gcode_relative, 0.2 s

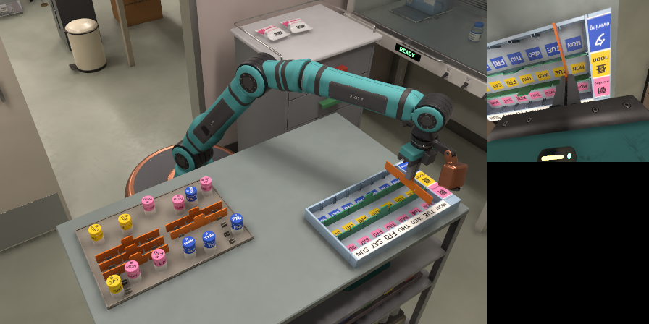R 908 236 971, -4 0 -100, 11 99 -1, 2. Base. Camera 1380 -734 1869, -60 46 -65, 62 79 -2

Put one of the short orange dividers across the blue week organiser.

G91 G1 X1.6 Y-0.9 Z-5.1 A0.0 B0.0 C0.0 S0.0
